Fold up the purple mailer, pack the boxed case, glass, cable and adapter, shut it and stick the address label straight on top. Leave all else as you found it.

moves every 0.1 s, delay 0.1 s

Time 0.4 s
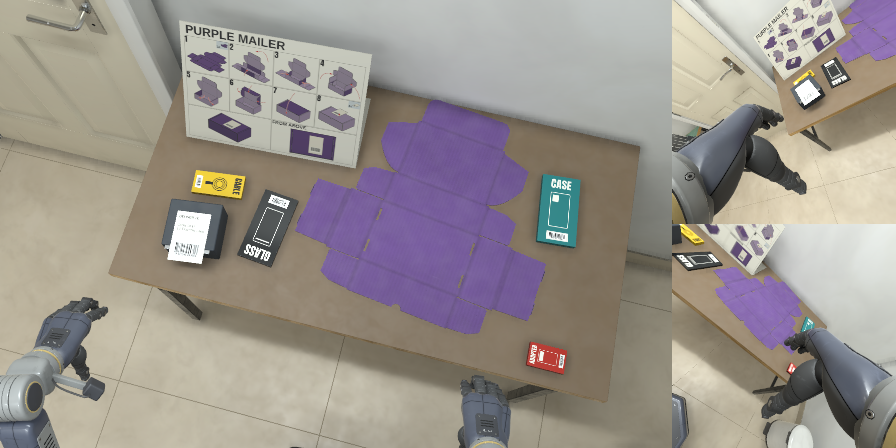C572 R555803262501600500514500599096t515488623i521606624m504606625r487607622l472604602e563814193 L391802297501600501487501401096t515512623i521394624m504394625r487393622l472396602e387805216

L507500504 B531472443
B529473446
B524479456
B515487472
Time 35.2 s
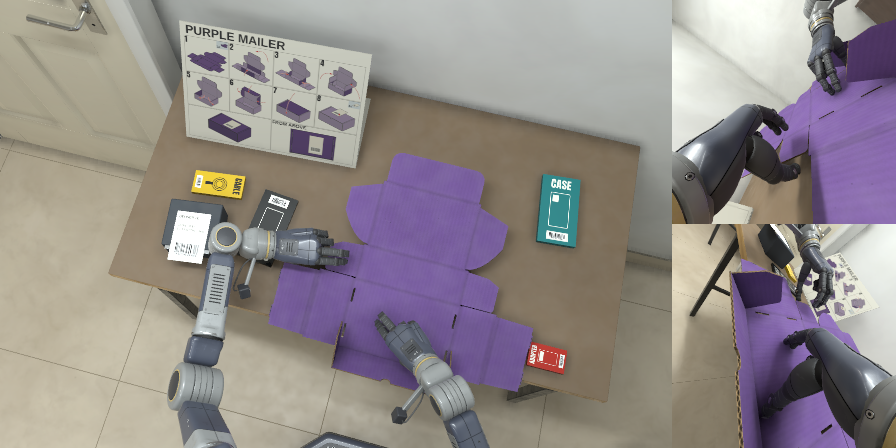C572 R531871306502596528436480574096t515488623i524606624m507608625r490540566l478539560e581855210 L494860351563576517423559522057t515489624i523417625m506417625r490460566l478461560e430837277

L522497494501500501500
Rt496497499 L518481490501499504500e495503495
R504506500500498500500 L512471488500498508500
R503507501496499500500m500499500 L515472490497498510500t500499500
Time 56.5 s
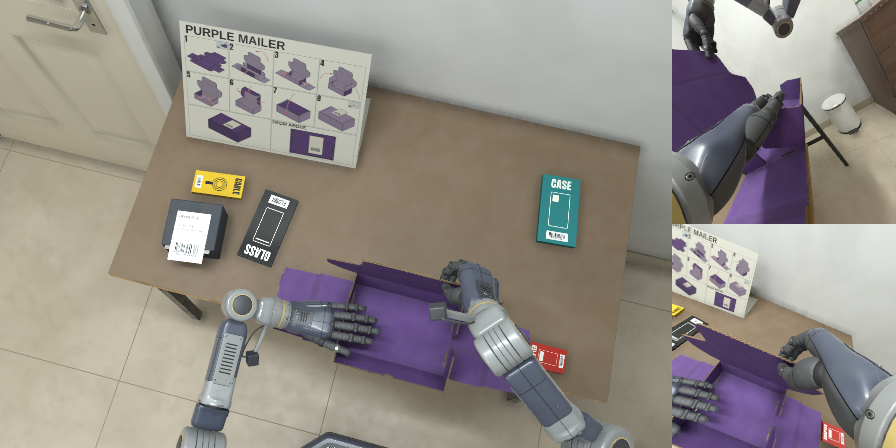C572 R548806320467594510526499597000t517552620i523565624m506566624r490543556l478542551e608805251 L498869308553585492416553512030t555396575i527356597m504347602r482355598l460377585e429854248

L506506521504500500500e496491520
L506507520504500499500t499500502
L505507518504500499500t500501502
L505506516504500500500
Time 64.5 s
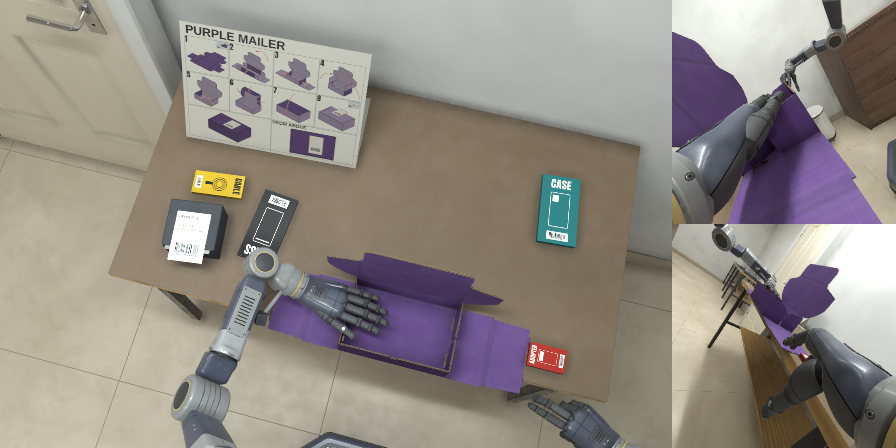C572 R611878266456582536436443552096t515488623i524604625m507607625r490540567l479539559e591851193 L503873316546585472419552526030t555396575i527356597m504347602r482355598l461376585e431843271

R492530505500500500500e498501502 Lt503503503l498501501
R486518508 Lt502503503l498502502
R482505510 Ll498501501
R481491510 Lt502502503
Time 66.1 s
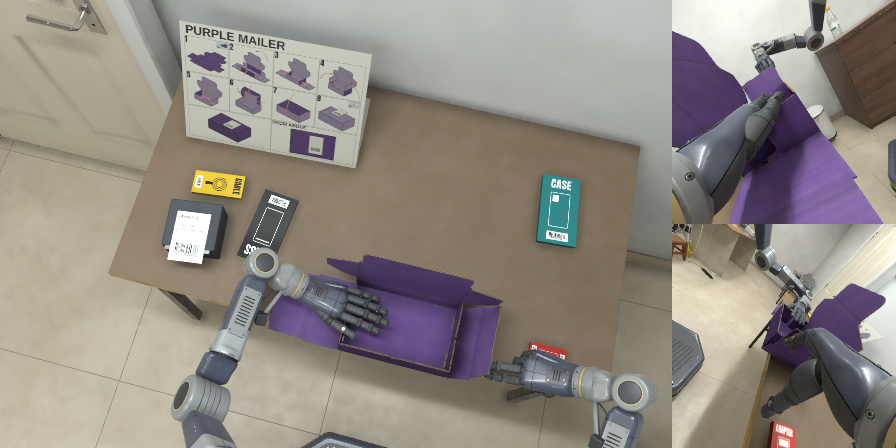C572 R586849285472596508408471526096t515488623i524604625m506605626r490540567l479539559e609838208 L503873317546585473419552526030t553396574i527356597m504347602r482355598l460377586e431843271

R463485519498498492500e505488525 Ll498499497
R464488517499500494500m500505499 Lt505503503l498498495
R477493510 Lt501503505l499498495
R491498503500500499500m500504499 Lt497502506l500497494
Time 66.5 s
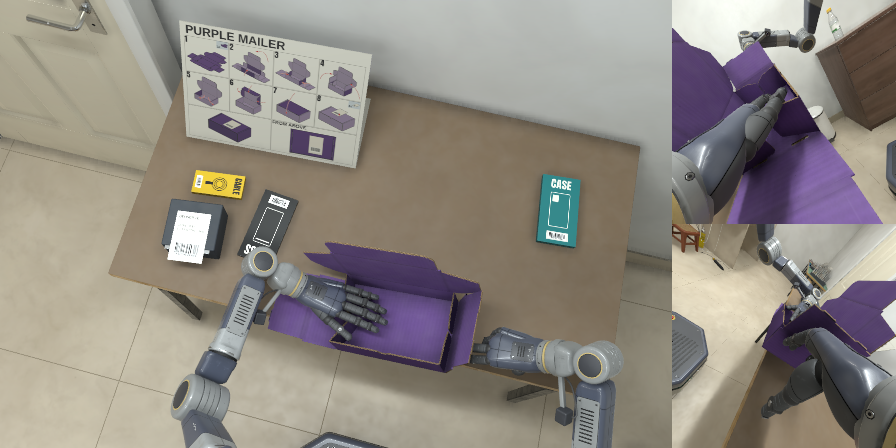C572 R572843292482598504405482524096t515488623i524604625m506605626r490540567l479539559e612832219 L502873317546584471419553525031t563398571i527356597m504347602r482355598l458377584e431843271

R499501500 Lt492501507l500497493
Lt491500506l500497493
Lt491501507l500497492
Rm501503499 Lt493502508l501501499
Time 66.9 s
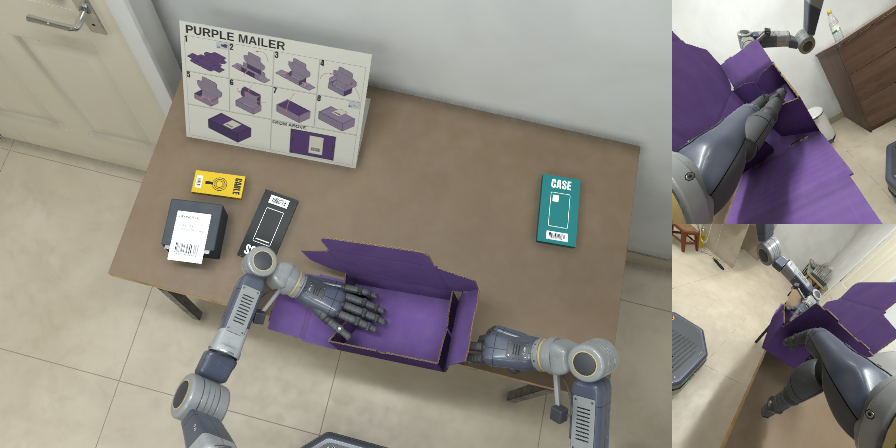C572 R571843292483598504405482524096t515488623i524604625m506606626r490540567l479539559e611832220 L502873317546584471419553525031t560397572i527356597m504347602r482355598l458374578e431843271

Rm500500499 Lt492502509l501500500
Ri499502500r500499503l500500501 Ll501501503
Rm499501500r500498519l501497511 Lt491502508l500500502
Ri498501500m498502500r497523548l499507536 Lt490501507l500501503
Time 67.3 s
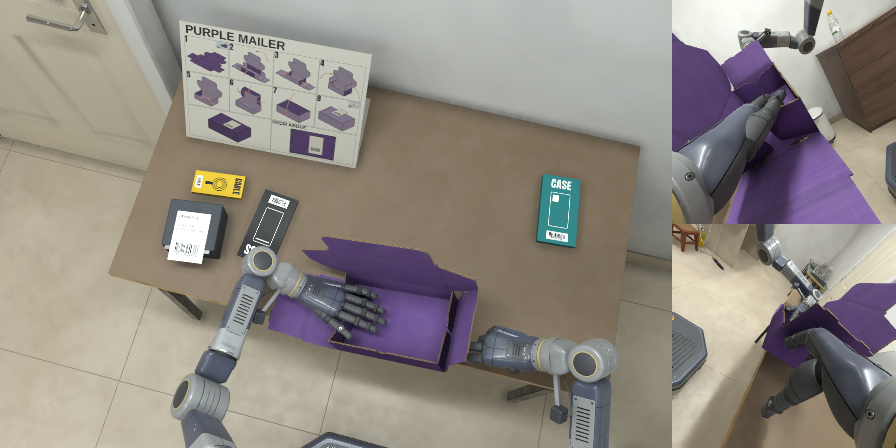C572 R571843292483598504405482524096t515488623i523605624m506605625r490540568l479539560e611832220 L502873316546584470419553525031t557397575i527356597m504347602r482355598l459373578e431842271

Rr496555551l495538547 Ll500502503
Rr496566533l491565530 Lt494501504l500502503
Ri499500500r500540509l494552510 Lt496501503
Rm499502499r501517498l498529495 Lt497500502l501501502
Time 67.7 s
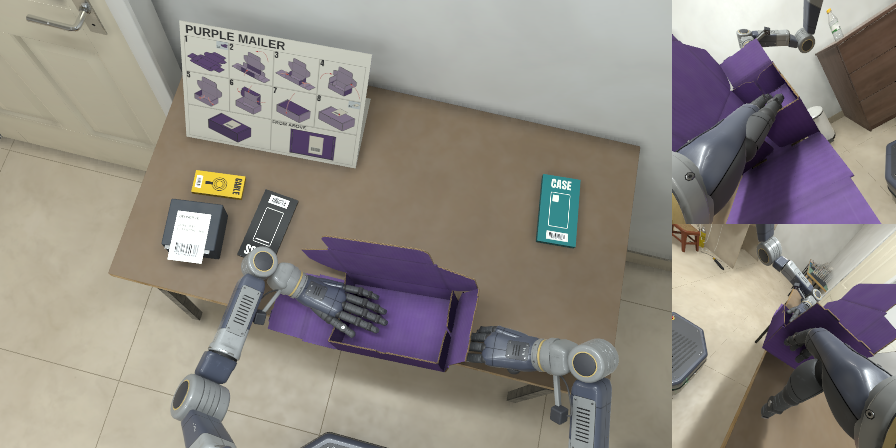C572 R571843292483598504404482523096t515488623i522606624m505605626r486595624l473585609e611832220 L502873316546584471419553525030t551397578i527356597m504347602r482355598l459375581e431843271

Rr501507498l501509496 Ll501501502
R498502501500501500500t500507501i500488501m499494499r500497499l501491504 L502509496t498500501
R493504504500501502500t500511501i500484501m500489499r500489500 L501506496499500502500t496500501l500501502
R489506506501500504500t500514501i500486501m500488500l500488503 L501504496498500502500
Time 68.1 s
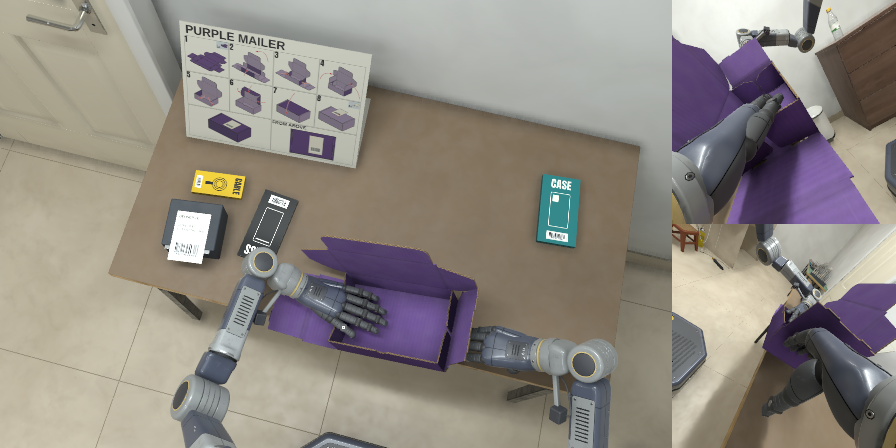C572 R571843293482598505405481524093t515492624i521599625m504601625r487601622l473594607e611832220 L502873316545584471418552525029t550396577i527356597m504347602r482355598l460376584e430843271

R488507506502500505500t500512500i500488500m500488500r500489500l500495501 Lt501501501
R488507505501500505500t500512500i500495500r500489500l499498500
R489507504501500505500t500505500i500496500m499495500r500496500l499502499
R490507504502501505500t500505500i500497500m500497500r500495500l499503498 L501504497499501501500t503501500
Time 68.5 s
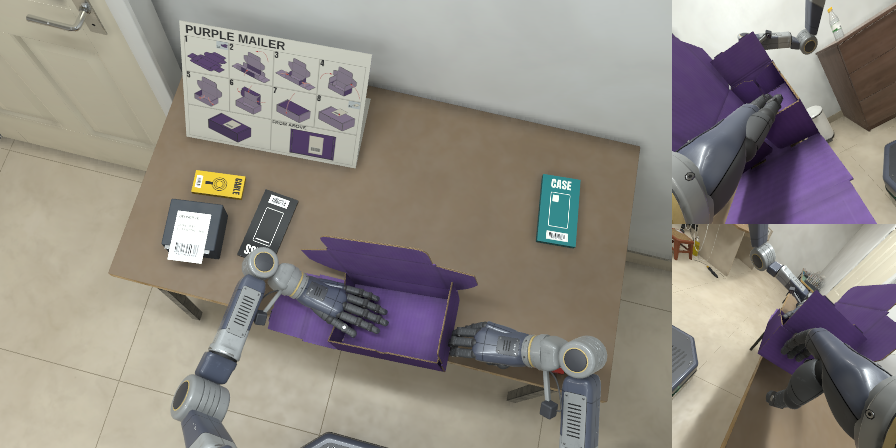C572 R565846295474596506406474523062t515508624i521585625m504584625r487586622l473582611e608835221 L502873316545584470418552524030t550396578i527356597m504347602r482355598l460377585e430843271

R490508505501501505500t500503500m500499500r500498500l499503498 Lt504501499l500501501
R490509505501500504500t500510500i500494500m500502501l499503498 Lt504501499
R489510505501500504500t500501500i500499500m499506501l499501499 Lt503500498
R489510505501500504500i500501500m499509501l499503498
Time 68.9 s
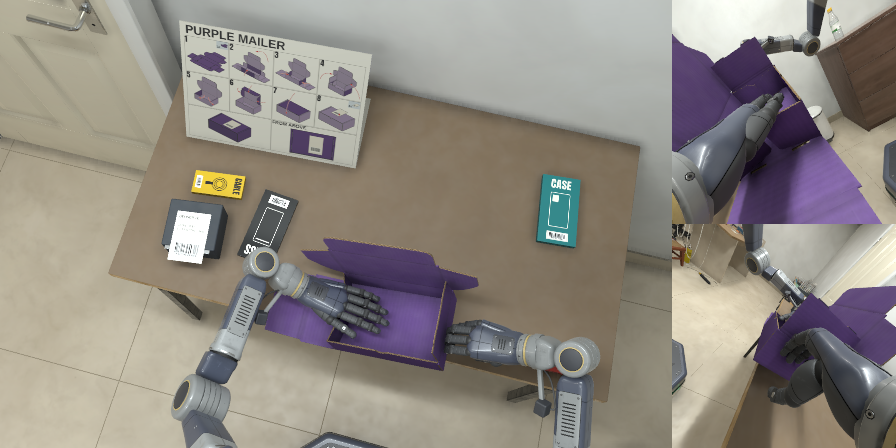C572 R562849297467594509409466523048t515514624i521580625m505574624r487583622l473582611e605838220 L502872316545585470418552524030t553396576i527356597m504347602r482355598l460378586e431843271

R489510505501500503500m499512502l499504498 Lt502500498
R489510504500500502500i500503500m499514502l499504498 Lt501500499
R489510504500499502500m499515502l499504498 Ll500499500
R490510505500499502500i500504500m498517501l499504498 Lt501500500
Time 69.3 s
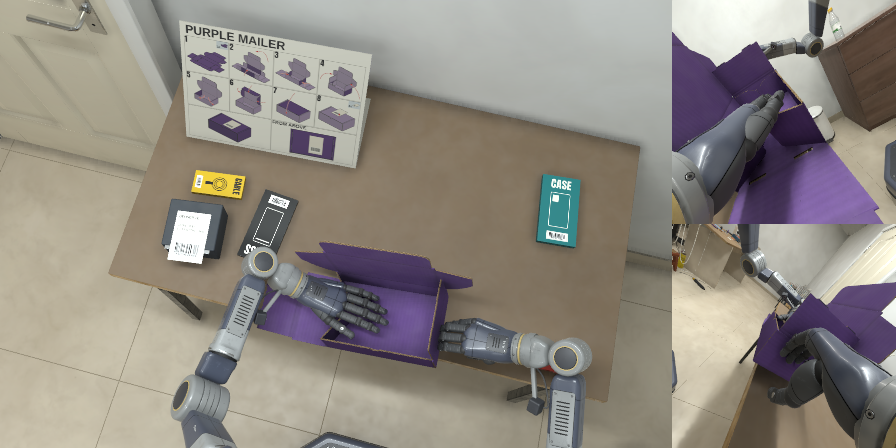C572 R559852299461592510411460523051t515511624i521580625m505575625r487583622l473581611e602841220 L502872316545584471418552524030t556396573i527356597m504347602r482355598l460378586e430843271

R491509504500500501500m498518501l499504498 Lt499500500
R493507502500500501500m498517501l499504498 L501507497t498500501l500501501
Ri501502500m499517500l499504498 Lt495499502l500501500
R495501500500499499500i501500500m500516500l499503498 Lt495500503l500501501
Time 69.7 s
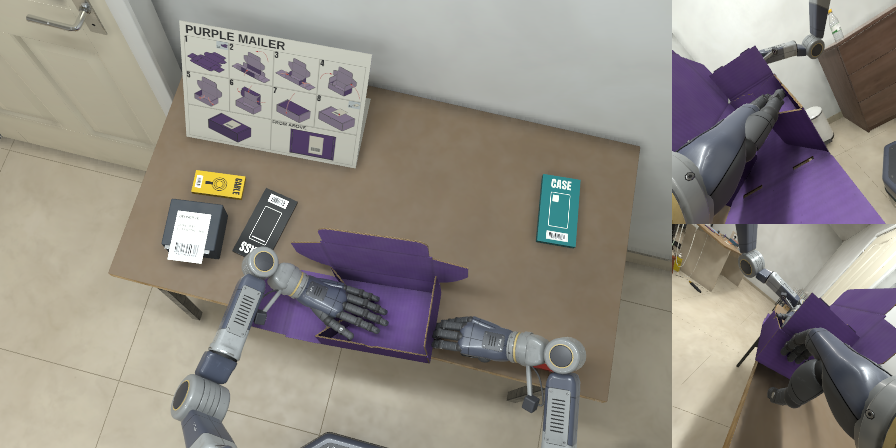C572 R557855300458590511413457523056t515511624i521583625m503580625r487583622l473582611e600843220 L502872316545584470418552524030t558396572i527356597m504347602r482355598l460378586e430843271

Ri500499500l499503498 Ll500499499
Rm501515500l499503498 Lt497501503
Rl499504498 Lt499501503l500499499
R493505500499499497500t500508500i500493500m501497501r500492500l499502498e503497502
R491511501498499494500t500502500i500498500m501499500r500495500l499498498 L500509497
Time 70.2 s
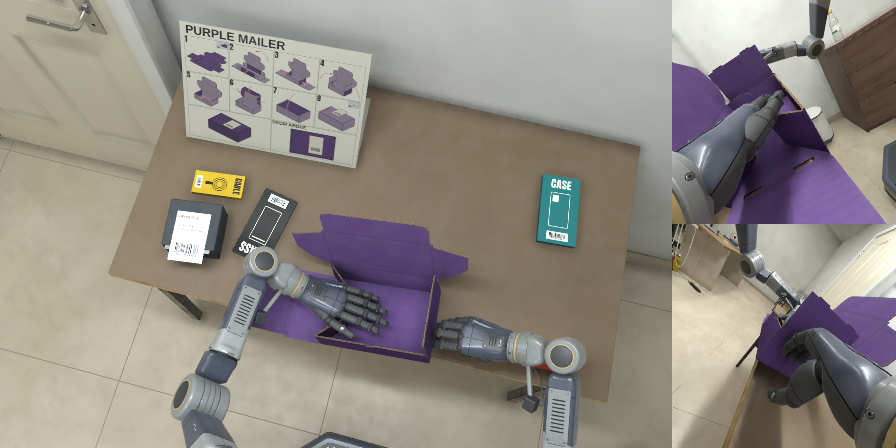C572 R557855301458590511413457523057t515511624i521583625m503583625r487583622l473581611e600843220 L502872316544584470418552524030t556396573i527356597m504347602r482355598l460377585e430842271

R492515501497499490500t500507500i500497500r500496500 L500509497t497500502
R494516500497499487500t500513498i500493499m500499499r500496500l500494499 Lt497500501
R497515500497500485500t501519497i500490499m500498500l500496500
R499514499497500485500t501516497i500491499m500495500r500496500l500496500
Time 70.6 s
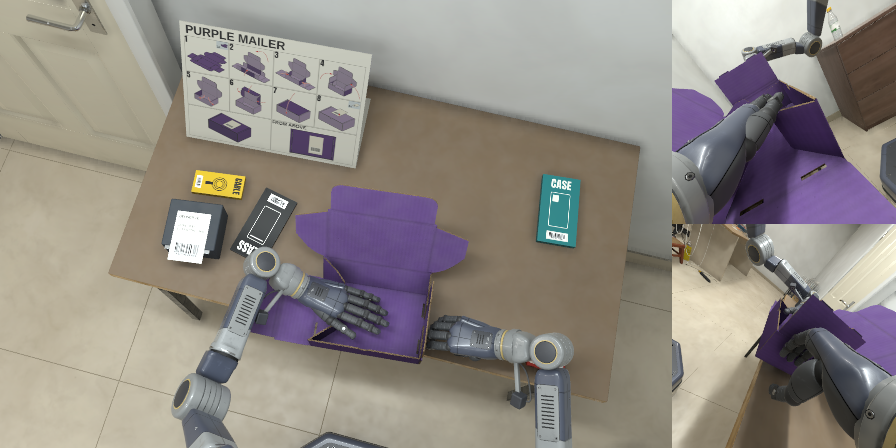C572 R555861301470595507408469523044t515519624i521578625m504579625r487577622l472578609e601841222 L502874316543585469417551524030t552396576i527356597m504347602r482355598l460376585e431843271

R500510498497500488500t501511498i500493499m500494500r500497500l500497500 Lt502499499
R501505499t500507498i500493499m500493499
Rt500504499 Lt504500499
Rt499487504i500504502m500500501
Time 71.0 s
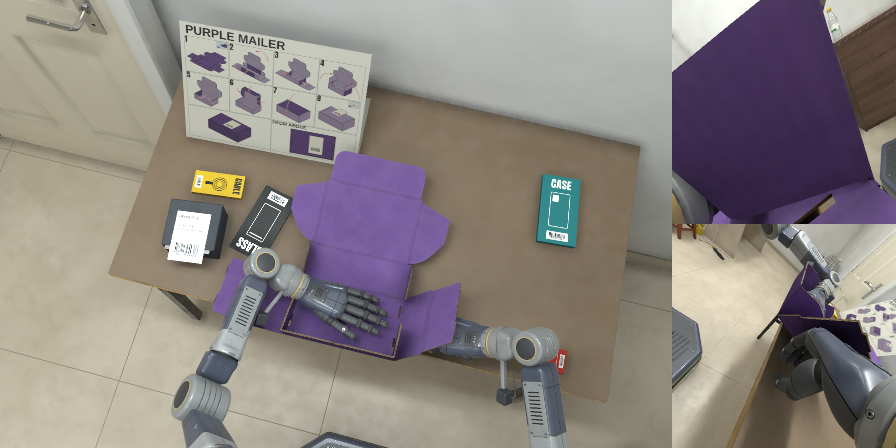C572 R555866301486599503404486524018t516536621i521567624m504571625r487572622l472574609e602839224 L502874315544585469418551524029t553396575i527356597m504347602r482355598l460376585e431843271

Rt499485504
Ri500506501m500502501 Lt499500500
Lt501500500
R499500498 Lt500500499
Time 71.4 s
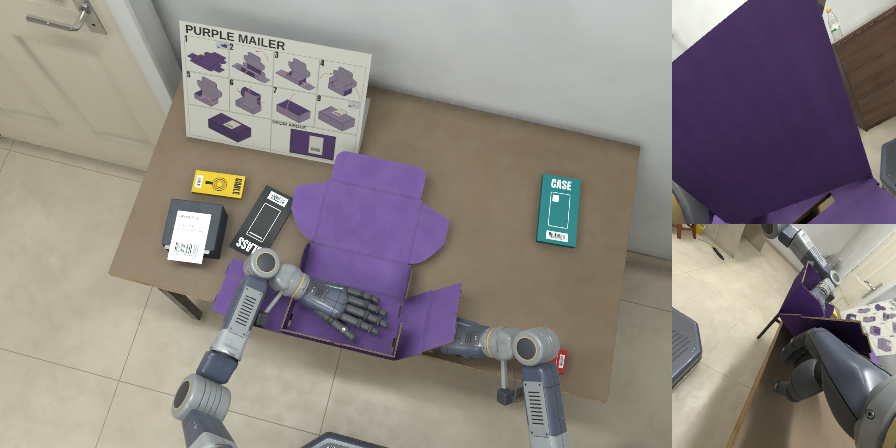C572 R555866301486599503404486524031t515524624i521570626m504571625r487572622l472573609e602839224 L502874315544585469418551524030t555396575i527356597m504347602r482355598l460376585e431843271

Lt501500500
R499499498 L499499498
hold
L500500499
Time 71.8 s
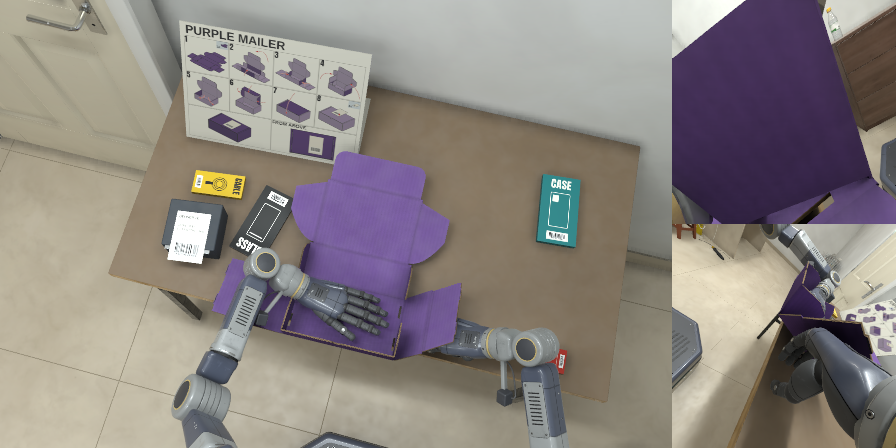C572 R555866301486599503404486524033t515523625i521571625m504571625r487572622l472573609e602840224 L502874315544585469418551524030t556396574i527356597m504347602r482355598l460376585e431843271

R502500499t500497500i500503500m500503500r500503500l500503500 L500500499
R516499495t500493500i500507500m500507500r500506500l500507500 L495498501
R533497490i500506500e510495489 L489496502e494496503
R542496487 L487495502e493495503
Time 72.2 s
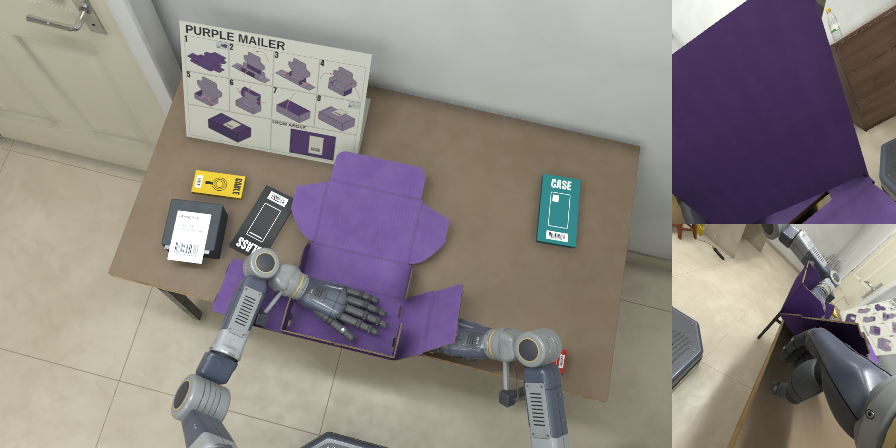C572 R558866300486599503404486524039t515520625i521574625m504574625r487575622l472576609e603840223 L501874316544585469418551524030t556396574i527356597m504347602r482355598l460376585e431843271

R542495487 L487495502
R535491488500503500500 L487497503
R525485488500506500500 L486497503
R511475487500511500500 L484497503
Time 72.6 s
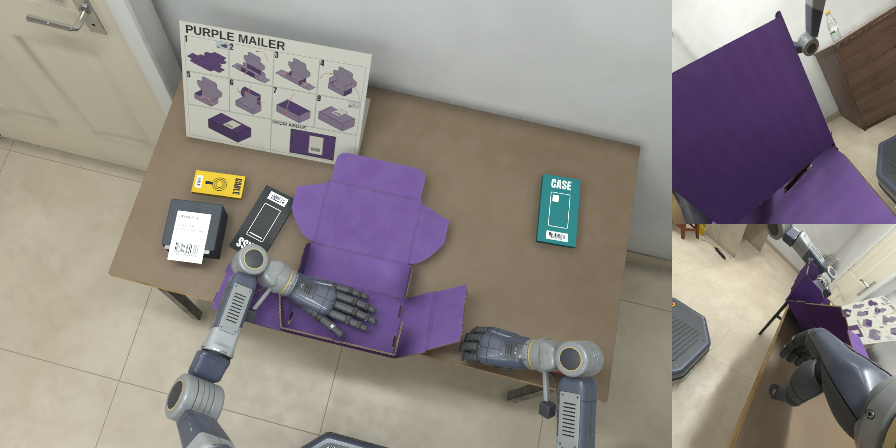C572 R576863295486599504405485526047t515516624i521578625m504578625r487578622l472580609e607837216 L495872317544585469418551524030t556396574i527356597m504347602r482355598l460376585e428841271

R499466486500515501500 L482498504
R492462487500518501500e501502484 L482499504
R489463488500519501500e502501486 L483499504
R485468489501518501500 L483498504
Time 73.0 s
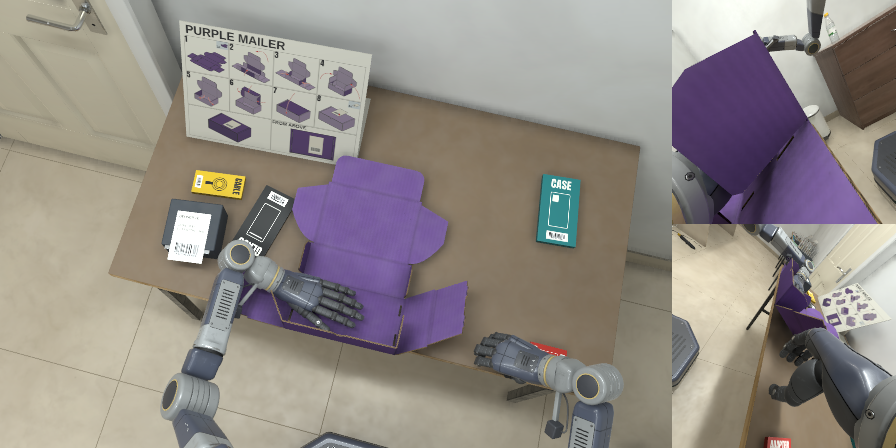C572 R577849289486599508413484546047t515516624i521578625m504578625r487578622l472580609e608838209 L488872319544585469418551524030t556396574i527356597m504347602r482355598l460376585e426840272

R480475492501518502500 L483498504
R474483494501519502500 L489499502
R470490496501519501500
R466495498501518501500
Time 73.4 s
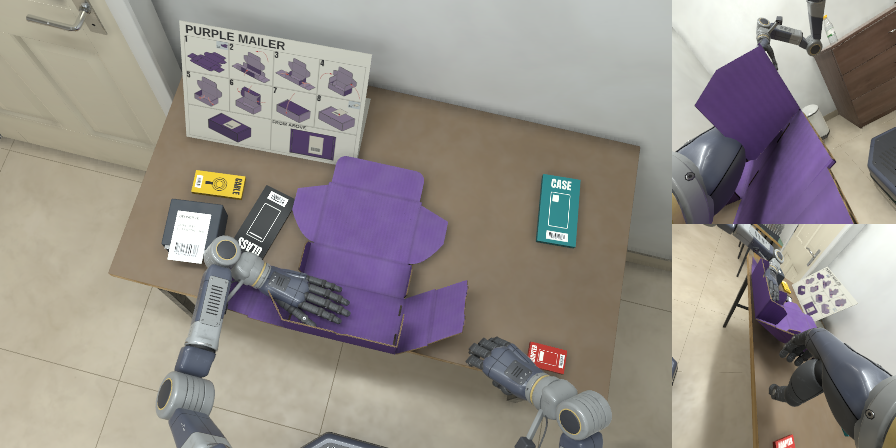C572 R569838286487598513430482569047t515516624i521578625m504578625r487578622l472580609e606841205 L481871321544584469418551524030t556396574i527356597m504347602r482355598l460376585e424839272

R464498500502518501500
R463500500502518501500
R462500500502518501500
R462499500502519500500e489504523
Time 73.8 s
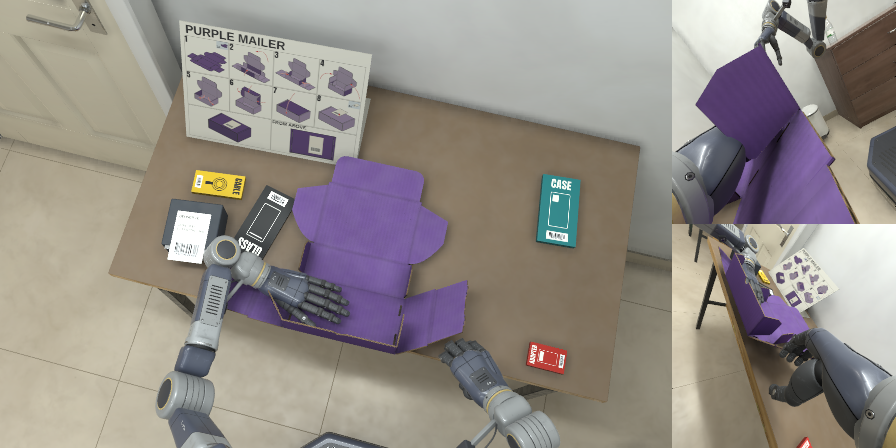C572 R553837286491598518452480585047t515516624i521578625m504578625r487578622l472580609e599846207 L481871321544585469418551524030t556396574i527356597m504347602r482355598l460376585e424839272

R463500500502519500500e489501531
R463500500502519501500
R463500500502519501500
R463499500502519501500
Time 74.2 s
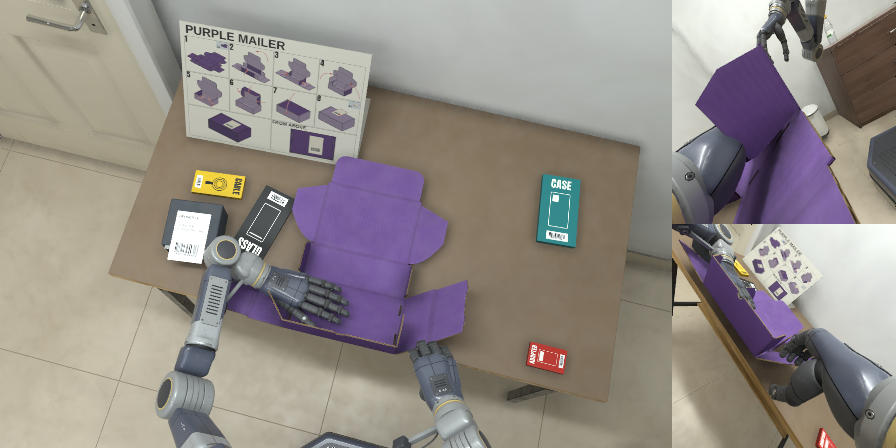C572 R536837286496597523478477595047t515516624i521578625m504578625r487578622l472580609e593848221 L481871321544585469418551524030t556396574i527356597m504347602r482355598l460376585e424838272

R464499500502518501500
R477499500502511500500
R492499499501504500500
L501499498
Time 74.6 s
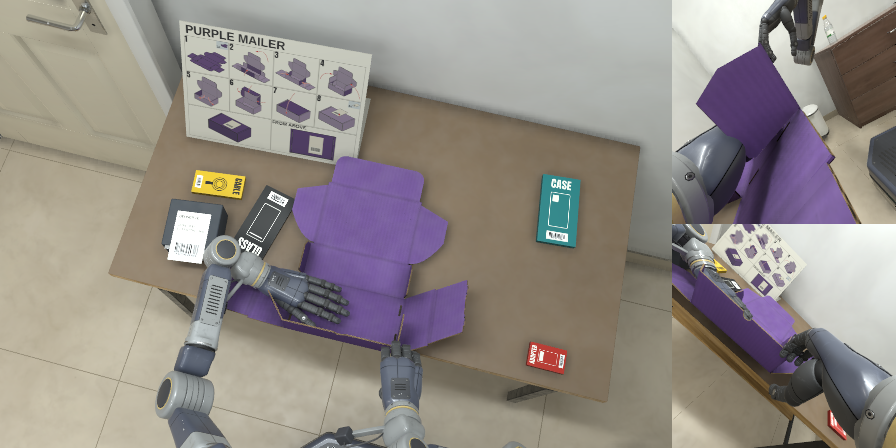C572 R522837287501597526502474597047t515516624i521578625m504578625r487578622l472580609e580845240 L481871321544585469418551524030t556396574i527356597m504347602r482355598l460376585e424838272

hold
hold
hold
R491486506t500506500i500495500m500495500r500495500l500496500e492486524
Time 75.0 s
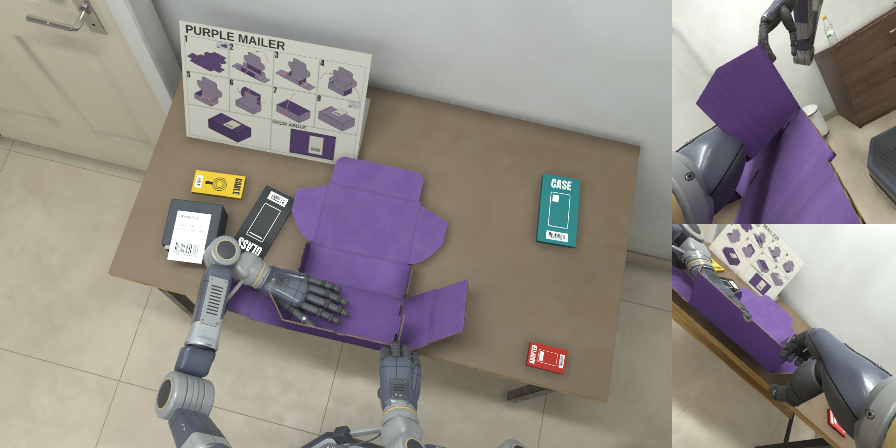C572 R522837286501597526503474597047t515516624i521578625m504578625r487578622l472580609e580845240 L481871321544585469418551524030t556396574i527356597m504347602r482355598l460376585e424839272

R482474512499502500500e483471546
R481479517498506500500m500495500l500496500e495452553
R485492521498509500500t500504499m500499500l500497500e507443545
R489498523498511501500t499500500m500499500l500499500e501457531
